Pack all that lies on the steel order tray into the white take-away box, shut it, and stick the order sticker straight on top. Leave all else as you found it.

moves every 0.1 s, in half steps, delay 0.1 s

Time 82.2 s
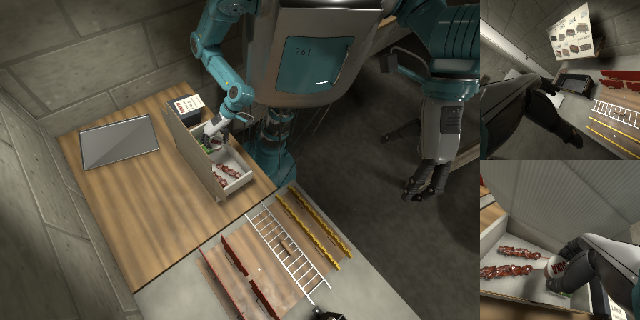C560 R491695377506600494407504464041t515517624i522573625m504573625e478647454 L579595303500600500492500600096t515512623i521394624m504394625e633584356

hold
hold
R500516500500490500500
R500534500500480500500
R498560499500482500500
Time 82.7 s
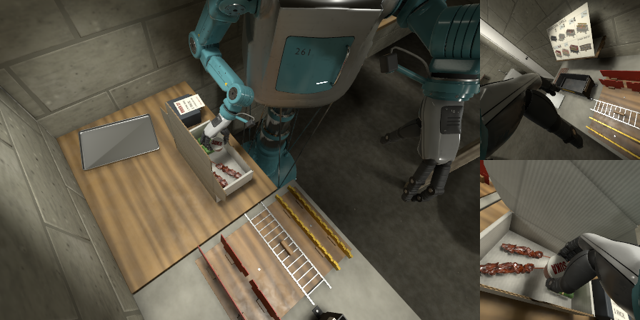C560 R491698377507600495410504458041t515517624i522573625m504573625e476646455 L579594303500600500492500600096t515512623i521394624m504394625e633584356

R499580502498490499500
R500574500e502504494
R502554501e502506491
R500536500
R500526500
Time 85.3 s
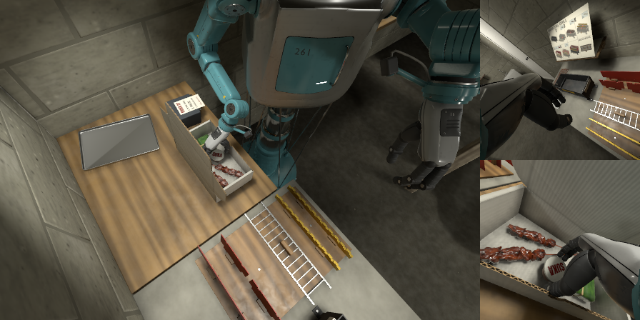C560 R491713377508600494412504454066t515506624i521587625m504587625e476646454 L582598301497600497492503600029t515475624i521432625m504431625e638586357

R500430500 L552570481484500518500
R500428500 L557582478482502521500
R505428494500498503500 L560582477482502521500e572590551
R516428472495494506500 L554574481484502518500
R530426447490488510500e510526450 L542560484486502515500
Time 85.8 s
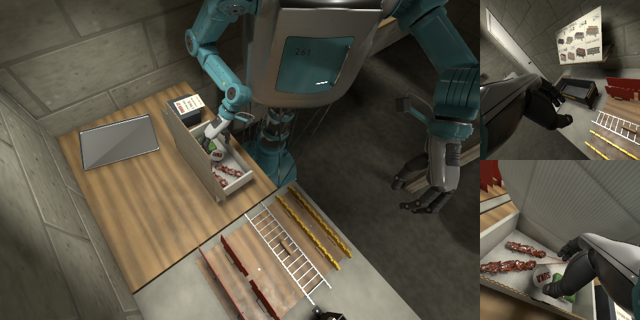C560 R494691373505600492413501451066t515506624i521587625m504587625e475646454 L597619295478596481492518598029t515475625i521431626m504431625e657607368

R539430432487484510500e515534434 L530544487489502512500
R541434426486482512500e521534426 L523532490491502508500
R544436425486482512500e525532424 L518528493494502505500
R544438425484480511500e540528433 L516524495495502504500
R543440422483480510500e549526442 L516520495496502505500
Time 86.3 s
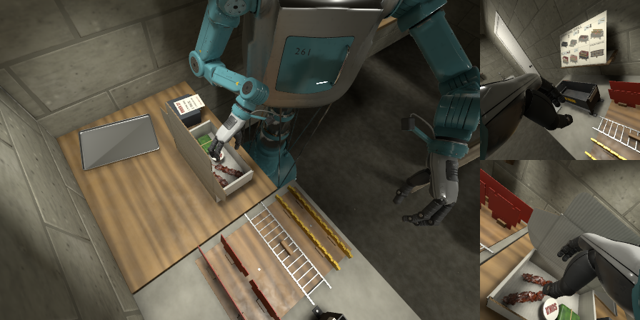C560 R503675354497598480422486439066t515506624i521587625m504587625e482655435 L601627292472593475492523597029t515475625i521431626m504431625e664614375

R543440422483480510500 L514520495495500506500
R545440424483480510500 L512518494496500505500
R543442422481480508500 L511518496496500505500
R543444422481478508500 L511514496496502505500
R543442422481478508500e511494428 L511514496496502505500
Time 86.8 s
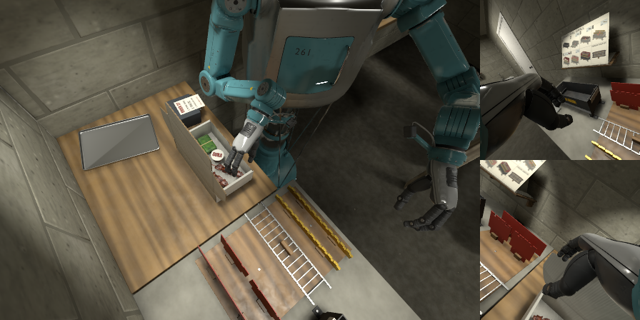C560 R515659332494593464437468429066t515506624i521587625m504587625e490658415 L604632291467590473492526596029t515475625i521431626m504431625e666617379

R543442422480478507500e510490427 L511514496
R543444422480478507500e509488432 L510516497496500502500
R542446424481478506500e500482430 L510514497496500502500
R540448427482480504500e496478432 L508510496498502503500
R532456437483482502500 L507510498498502503500
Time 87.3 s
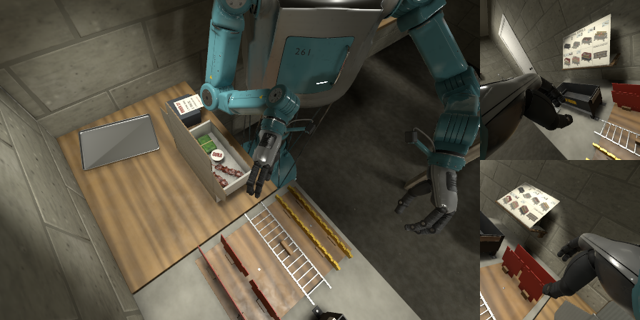C560 R526643311496585447454452425066t515506624i521587625m504587625e492653396 L607635290465589470492529595029t515475625i521431626m504431625e668619382

R524466451486486502500 L507510498
R513480472492492501500
hold
hold
hold
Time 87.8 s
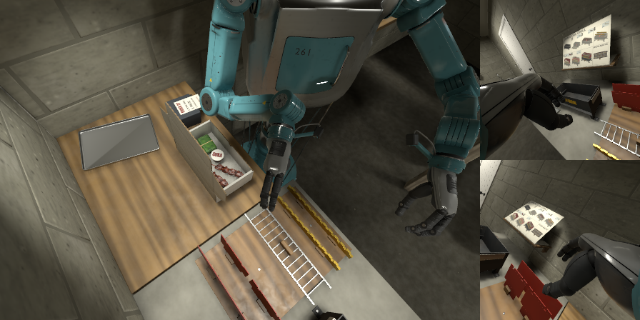C560 R530638304499581442460446426066t515506624i521587625m504587625e492651391 L608636290464588470492529595029t515475625i521431626m504431625e668619383

hold
hold
B499501496
B499503489
B498506481
B497508474
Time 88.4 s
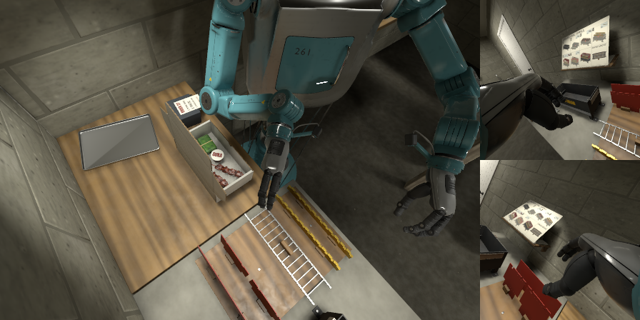C560 R527639305498581442458446427066t515506624i521587625m504587625e492651394 L605636289463588471494530595029t515475625i521431626m504431625e668619380

B496509466
B495511459
B494513453
B494515448
B494516442
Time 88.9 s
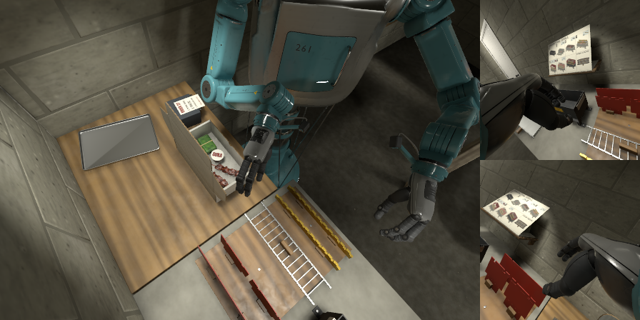C560 R512639317487581443446446435066t515506624i521587625m504587625e493651409 L586636287459588477511529595029t515475625i521431626m504431625e664619366

B493517436
R500500500 B492519432
B492520428
B492521425
B492522423
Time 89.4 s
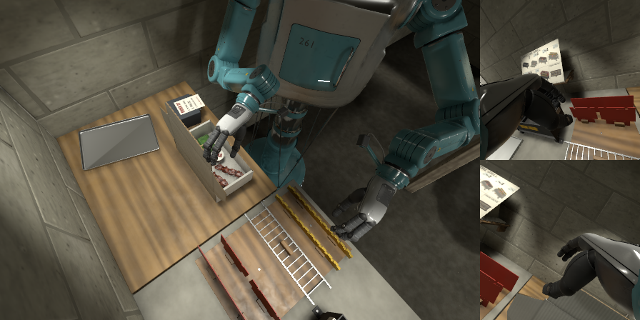C560 R495638336474581448432446450066t515506624i521587625m504587625e499651433 L559636290455588488534529589029t515475625i521431626m504431625e652619346

B492522421
B492522420
B491523419
B491523420
B492522421
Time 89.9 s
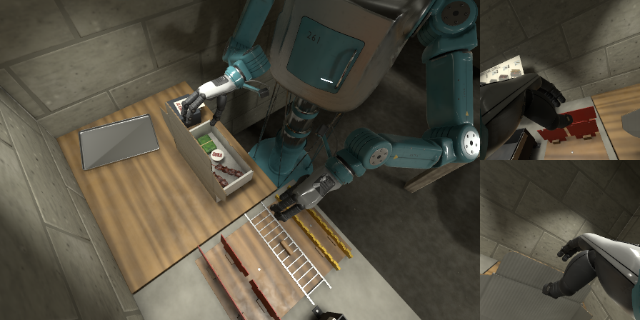C560 R480639367459581458420446474066t515506624i521587625m504587625e514651458 L527636302453588503560529575029t515475625i521431626m504431625e633619327

B492521423
B492520426
B492520430
B493519434
B493517438
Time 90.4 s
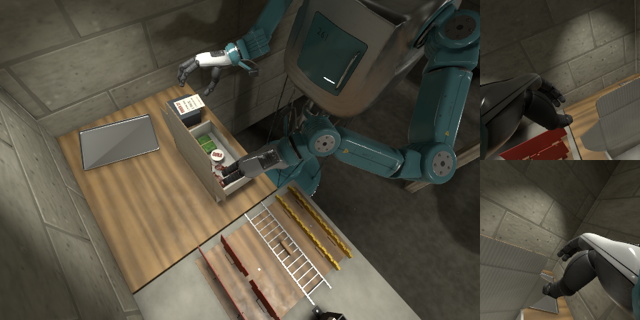C560 R475639398449581472416446498066t515506624i521587625m504587625e533651475 L502636323456588516579529554029t515475625i521431626m504431625e611619316

B494516443
B494514448
B495512455
B496510462
B496509469
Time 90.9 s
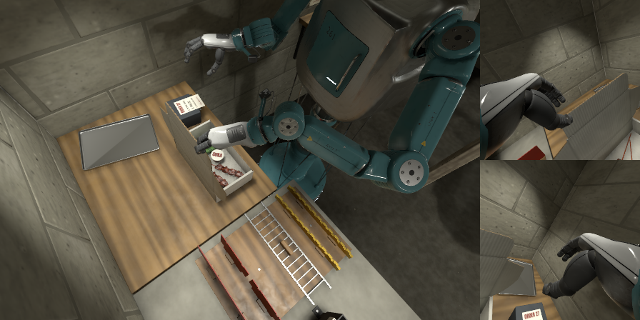C560 R477638419444581483417446515066t515506624i521587625m504587625e549651483 L488636341460588525588529537029t515475625i521431626m504431625e594619313

B497507476
B498505483
B499502491
hold
hold
